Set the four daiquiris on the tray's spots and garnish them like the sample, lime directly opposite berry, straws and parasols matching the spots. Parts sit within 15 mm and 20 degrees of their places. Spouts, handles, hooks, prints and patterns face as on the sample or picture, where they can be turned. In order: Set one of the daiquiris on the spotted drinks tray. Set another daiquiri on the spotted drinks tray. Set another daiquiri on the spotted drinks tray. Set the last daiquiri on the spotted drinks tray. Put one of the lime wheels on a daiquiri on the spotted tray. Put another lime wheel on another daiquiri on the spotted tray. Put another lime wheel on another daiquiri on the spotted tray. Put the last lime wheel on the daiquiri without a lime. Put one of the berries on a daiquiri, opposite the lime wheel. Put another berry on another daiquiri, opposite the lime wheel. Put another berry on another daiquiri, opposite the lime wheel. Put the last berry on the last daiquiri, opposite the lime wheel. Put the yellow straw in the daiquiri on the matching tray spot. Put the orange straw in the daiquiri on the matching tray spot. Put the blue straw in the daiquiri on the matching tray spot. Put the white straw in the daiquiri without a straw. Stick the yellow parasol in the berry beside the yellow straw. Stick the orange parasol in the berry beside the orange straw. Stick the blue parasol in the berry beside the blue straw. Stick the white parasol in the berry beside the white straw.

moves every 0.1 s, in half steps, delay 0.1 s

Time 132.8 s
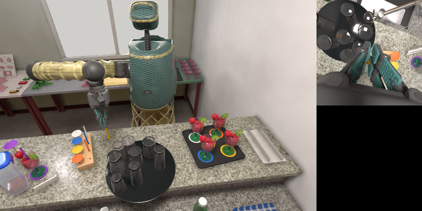C538 R439636399504595471401500484007e336608475

R602466509500490500500e567466456
R604472510501488498500e571470457
R607478509501488498500e573474458
R609484510498488499500e577476458
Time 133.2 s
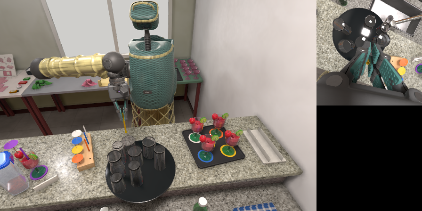C538 R462628401507596472403500476007e351601464

R610488511498488499500e581478460
R609492510500490500500e581480463
R607496509500490500500e583484464
R609502510498488499500e584488467
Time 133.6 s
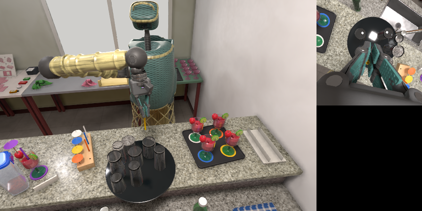C538 R486626403509596472405499468007e370596455

R609506510498488499500e585492468
R609508510501488498500e588494472
R609508510501490498500e588496474
R608508512498490499500e592498477
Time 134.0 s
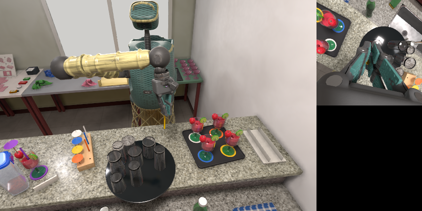C538 R510626405511596473409500459007e389593448

R608506512498488499500e591498481
R610508511498488499500e594500485
R609508510498488499500e597502487
R609508510500488500500e594502492
